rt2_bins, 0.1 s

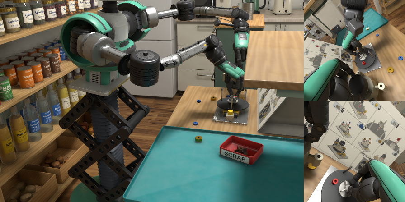R 573 -15 82, 0 -1 -100, 100 -6 0, 0, tips 14 36 125, 16 57 126, 6 43 74, -10 41 66, -22 40 59. L 566 146 150, 0 0 -100, -27 96 0, 27, tips 15 -18 124, 15 -75 125, 6 -45 63, -10 -43 56, -22 -42 51. Base. Camera 685 -1207 558, -33 86 -39, 94 34 -5

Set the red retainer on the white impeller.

0 128 133 131 126 127 130 225 128 123 127 128 132 128 128 128 128 128 128 128 128 128 128 128 128 128 128 128 128 222 128 128 128 128 128 128 128 128 128 128 128 128 128 128 128 128 128 128
